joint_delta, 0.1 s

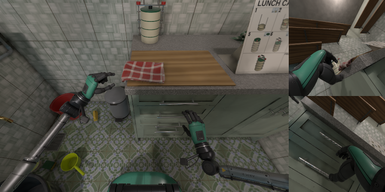R joints 34 66 -92 111 -81 -71 136, 425 -216 725, 82 12 -56, 56 8 83, 69, tips 15 5 124, 21 89 125, 4 89 125, -12 90 122, -27 89 109. L joints 9 35 -10 99 -19 41 61, 539 154 912, 64 -73 -22, -15 16 -97, 27, tips 15 -18 124, 15 -76 126, 6 -44 74, -10 -40 66, -21 -39 59. Torso joints 203. Base. Head 0 40. Camera 159 0 1246, 64 0 -77, 0 -100 0

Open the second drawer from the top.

R487462505473512472483493t500504500i500495500m500495500r500495500l500495500 L500500500500500500500501t500500500i500501500m500500499r500500500l499500500 B500500500 E500500
